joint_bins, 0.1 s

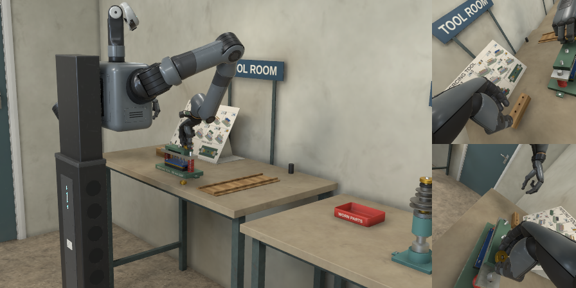R joints 111 50 -134 123 0 -2 94, 401 30 938, 0 0 -100, 18 98 0, 21, tips 16 25 123, 25 62 124, 6 63 125, -13 40 58. L joints -15 54 26 131 73 -81 -8, 438 386 1016, 0 0 -100, -89 46 0, 18, tips 17 -29 124, 25 -64 125, 6 -64 125, -13 -40 67. Torso joints 685. Base. Camera -890 -1736 1393, 62 75 -20, 77 -64 1

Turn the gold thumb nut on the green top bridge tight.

126 124 133 140 147 88 148 17 128 128 128 128 128 128 128 128 128 128 128 128 128 128 128 128 128 128 128 47 128 128 128 128 128 128 128 128 128 128 128 128 128 128 128 128
